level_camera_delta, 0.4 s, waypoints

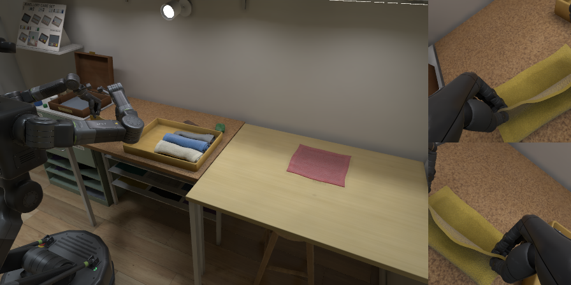R -514 765 1411, -25 95 -19, 29 26 92, 0, tips 15 33 123, 19 47 124, 5 46 124, -13 47 122, -27 49 109. L -673 765 1489, 3 95 -32, -50 -26 -83, 0, tips 15 -39 125, 20 -52 126, 4 -51 125, -13 -47 122, -28 -49 110. Base. Camera 1602, 0 54 84, 100 1 0

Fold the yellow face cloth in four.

R512518524486501506500t501513496i500491496m500496498r500500500l500500500 L512517523486499507500t502479492i500513495m500505498r500500500l500499500 B500500500
